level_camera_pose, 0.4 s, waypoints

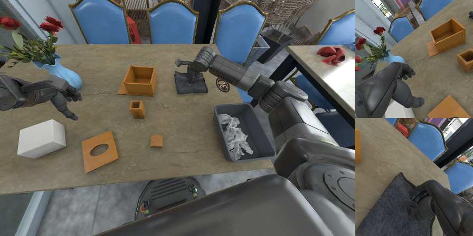R 95 475 549, -1 100 1, -9 -1 100, 21, tips 15 28 124, 21 64 125, 4 65 124, -13 59 122, -28 62 109. L -339 347 243, 0 100 1, 28 1 -96, 68, tips 15 -5 125, 21 -88 126, 4 -88 126, -13 -89 122, -27 -90 109. Base. Camera 498, 4 86 51, 100 -4 0
R524619387499600501491499600021t500500500i500500500m500500500r500500500l500500500 L415587311500600501528501404068t500500500i500500500m500500500r500500500l500500500 B500500500

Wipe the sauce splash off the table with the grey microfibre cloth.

R516620369500600500491500600022t500499500i500500499m500501500r500499500l500501500 Lt500501500m499500500l500499500
